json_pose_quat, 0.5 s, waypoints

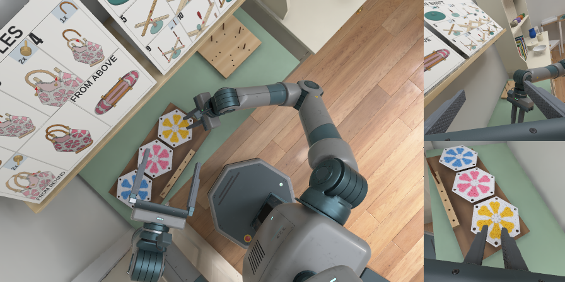R 538 -189 113, 37 45 -81, 79 -61 2, 28. L 465 -63 479, 35 -89 -29, -92 -27 -27, 128. Camera 382 -136 1201, 3 -4 -100, -84 -54 -1
{"right": {"position": [0.538, -0.189, 0.113], "rotation": [0.127, -0.853, -0.423, -0.280], "gripper": 0.028}, "left": {"position": [0.465, -0.063, 0.479], "rotation": [0.261, 0.591, -0.546, 0.534], "gripper": 0.128}}

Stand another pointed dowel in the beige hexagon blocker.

{"right": {"position": [0.483, 0.016, 0.111], "rotation": [0.207, -0.686, -0.663, -0.214]}, "left": {"position": [0.465, -0.062, 0.479], "rotation": [0.261, 0.590, -0.545, 0.535]}}
